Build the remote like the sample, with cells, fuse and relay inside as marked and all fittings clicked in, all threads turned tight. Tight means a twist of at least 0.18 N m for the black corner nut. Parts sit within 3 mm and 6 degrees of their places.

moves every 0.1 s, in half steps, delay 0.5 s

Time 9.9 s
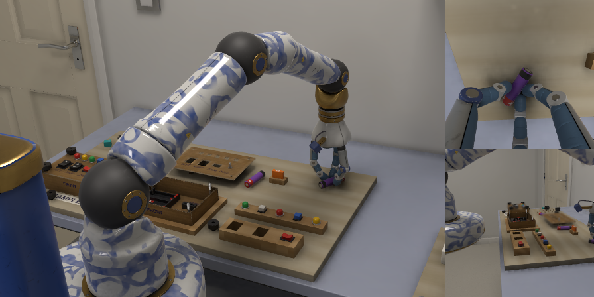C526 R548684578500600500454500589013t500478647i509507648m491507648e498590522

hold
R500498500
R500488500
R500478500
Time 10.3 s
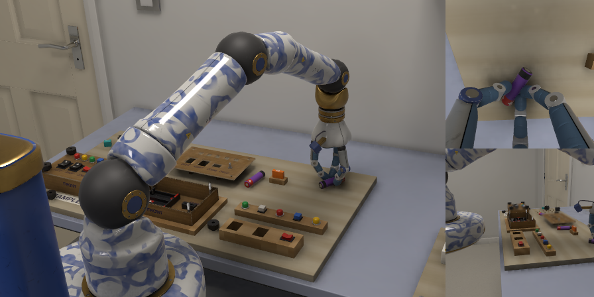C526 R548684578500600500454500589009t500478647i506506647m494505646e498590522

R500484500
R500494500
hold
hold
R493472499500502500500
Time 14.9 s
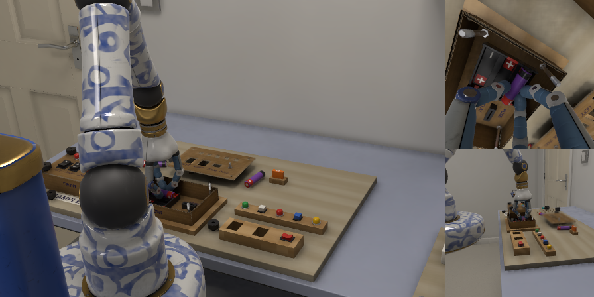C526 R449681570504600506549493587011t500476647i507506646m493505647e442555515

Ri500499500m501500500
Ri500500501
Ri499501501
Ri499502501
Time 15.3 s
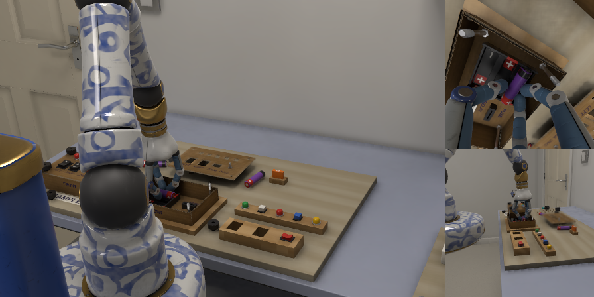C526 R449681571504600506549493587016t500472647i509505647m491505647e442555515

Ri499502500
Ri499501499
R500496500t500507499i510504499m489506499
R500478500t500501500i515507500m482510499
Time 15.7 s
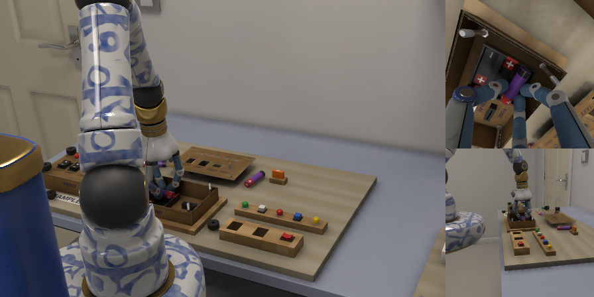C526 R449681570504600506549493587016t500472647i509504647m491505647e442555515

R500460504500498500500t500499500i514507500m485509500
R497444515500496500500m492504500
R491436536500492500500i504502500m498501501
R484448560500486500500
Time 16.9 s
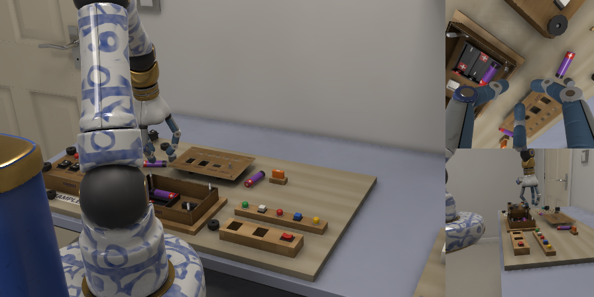C526 R444665588504600507535492593038t500473647i523514647m476514647e441556517

R496550518503496501500
R500530504
hold
hold
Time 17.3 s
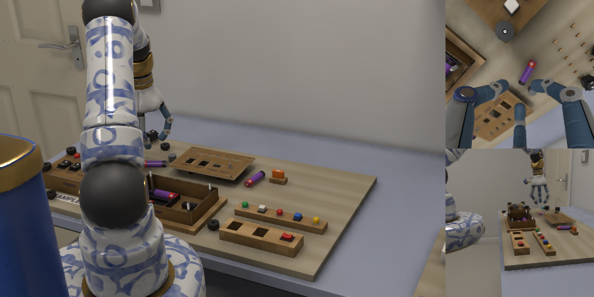C526 R439666609502600509519491598038t500473647i523514647m477514646e440568530

hold
hold
R501520497
R501538497500498500500
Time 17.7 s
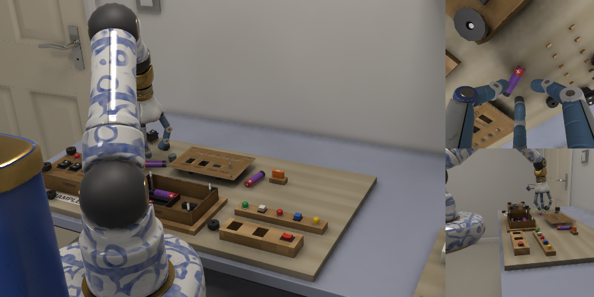C526 R437676615501600510514490598038t500473647i523514647m477514646e440576537

R500540500
R500530500
R500514500500500500500
hold
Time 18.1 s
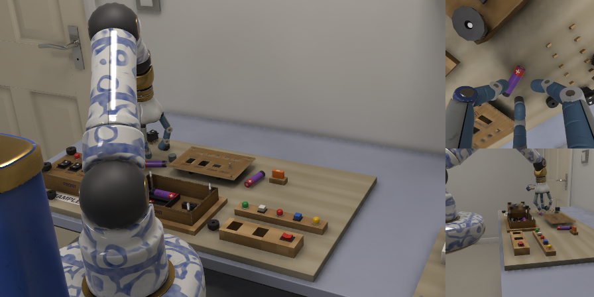C526 R437676615501599510514490598038t500473647i523514647m477514646e440576536

hold
Rt500503500i498498500m502499500
Rt500506500i496497500m504497500
R500500500
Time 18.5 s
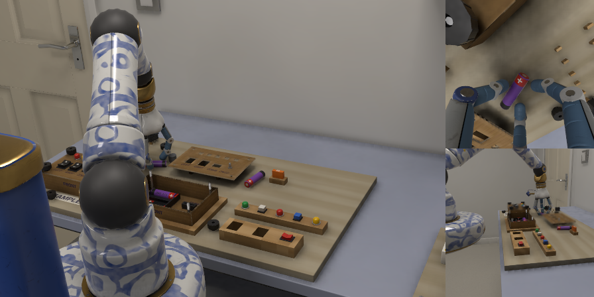C526 R437684615501599510514490599038t500473647i523514647m477514646e440579539

Rt500506500i495498500m504497500
Rt500506500i495498500m504498500
Rt500503500i495498500m504498500
Rt500500499i495497500m504497500
Ri495496500m505497500
Ri495496499m505497499
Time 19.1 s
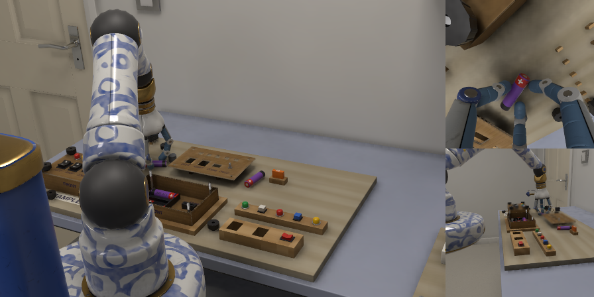C526 R437684615501599510514490599030t500478647i520511647m479512646e440579539

Ri494495499m505496499
Ri494495499m505496500
Rt500501500m505496500
Ri494495499m505496500
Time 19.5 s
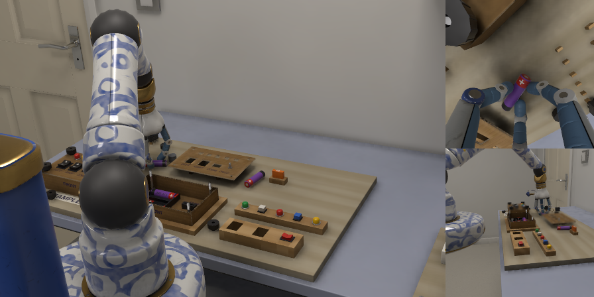C526 R437684615501599510514490599023t500480647i516510647m483510647e440579539

Ri493495499m506495499
Rm507495498
Rt500504499i496496498m504496498
Rt500507497i493494495m507494495
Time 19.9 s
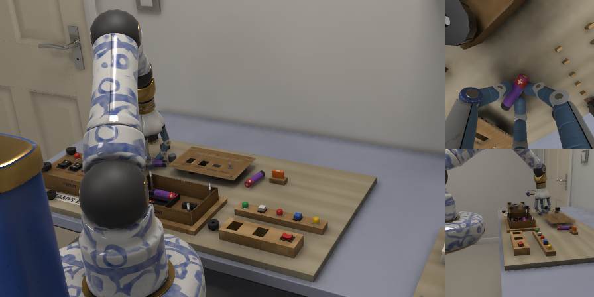C526 R437684615501599510514490599018t500479647i512508648m487509647e440579539

Rt500511496i489492492m510492493
Rt500512495i488491491m511492492
hold
hold
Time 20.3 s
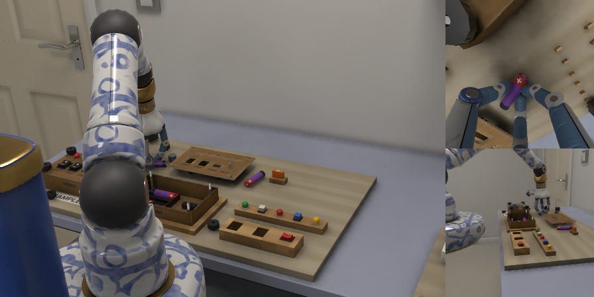C526 R437684615501599510514490599013t500477648i508507649m491507648e440579539

R500490500
R501480497
R500482500i490492493
hold
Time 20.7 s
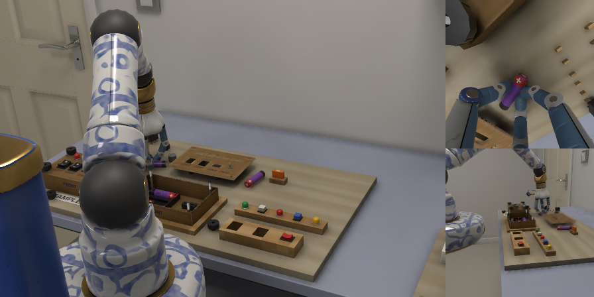C526 R437684615501599510514490599010t500478648i505506647m493506647e440579539

hold
hold
R501472497500498500500
R503444492499490498500
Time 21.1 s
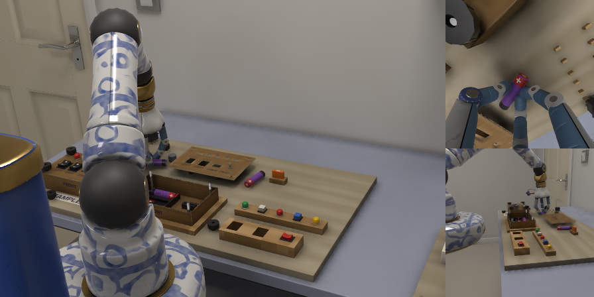C526 R437682615501600510514490599009t500478647i505505646m494505646e440578538

R502434474496466497500
R502440456495440496500
R505458444495422496500
R505480435493412495500
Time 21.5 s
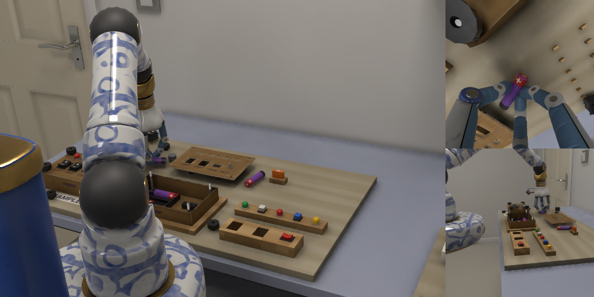C526 R437681615501600510514490599009t500478647i505505646m494505646e440578538

R505494432493408495500
R505498432494408496500
R505500432493408499500
R504500433493406499500
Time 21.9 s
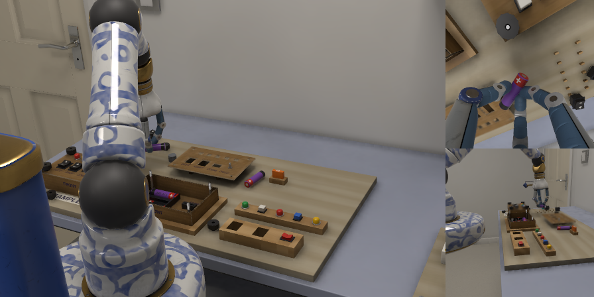C526 R437670611501600509495491599009t500478647i505505646m494505646e443569531

R504500433495406498500
R503498431496406500500
R505498432494406501500
R505500432495408503500e515482463
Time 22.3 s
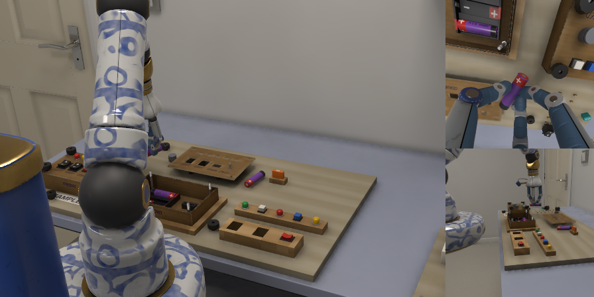C526 R439666595500600505428496570009t500478647i505505646m494505646e449561523

R504500433495408503500e514482461
R504500433497408504500e517484464
R505510436496410505500
R506524441496420505500
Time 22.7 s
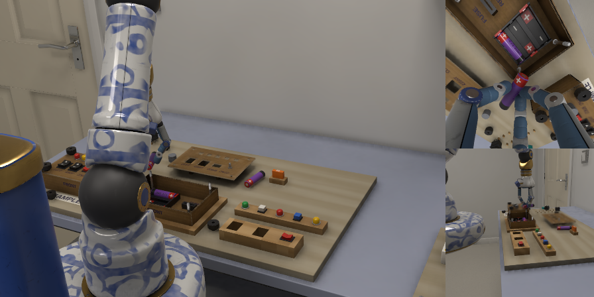C526 R439666582498600502401498515009t500478647i505505646m494505646e455555515

R503540462497448504500
R501546484499476503500
R498532496
hold
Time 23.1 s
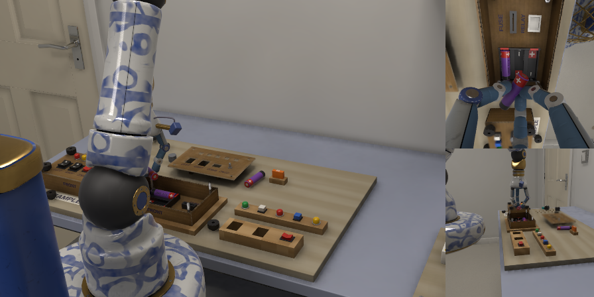C526 R440666565497600497420496440009t500478647i505505646m494505646e459551506

hold
hold
R505508502
R508518503
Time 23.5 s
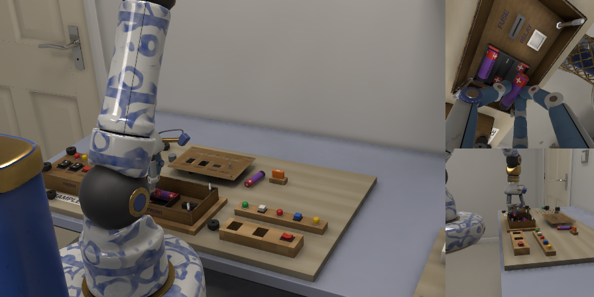C526 R441673556496600494451493413009t500478647i505505646m494505646e463552507

R506520504502498499500
R501518502
R500516500500500500500
R500514500
